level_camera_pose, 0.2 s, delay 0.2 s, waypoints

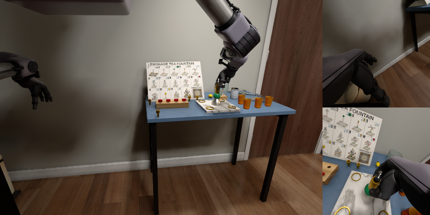R 351 227 1014, -29 96 5, 15 -1 99, 32, tips 14 23 125, 23 71 126, 5 69 125, -12 42 57, -28 40 52. L -576 236 759, 0 100 0, 11 0 -99, 96, tips 15 12 123, 26 -105 124, 5 -106 125, -16 -106 122, -40 -102 103. Base. Camera 361, 0 33 94, 100 1 0
R588557504471596505515499599032t500500500i500500500m500500500r500500500l500500500 L356559440500600500511500401096t500500500i500500500m500500500r500500500l500500500 B500500500

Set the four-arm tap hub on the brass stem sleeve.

R592555503472596505515499599049t501490500i501510499m500511500r500497507l500499503
